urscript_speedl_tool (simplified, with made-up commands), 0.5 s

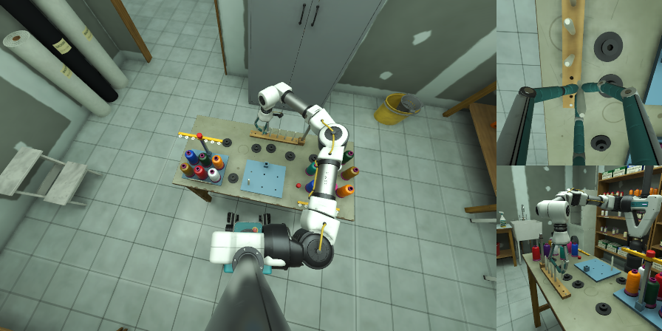R 91 938 594, 0 100 0, -63 0 -78, 6, tips 0 -8 199, 9 6 199, -9 5 199. Base. Camera 1035, 0 93 36, 100 0 0

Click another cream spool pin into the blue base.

speedl(in_tool([0.140, 0.191, -0.016, 0.00, 0.00, 0.00]), a=5)
rq_move(255)
set_thumb([0.000, 0.000, 0.000])
set_index([0.000, 0.000, 0.000])
set_middle([0.000, 0.000, 0.000])
set_base([0.000, 0.000, 0.000])
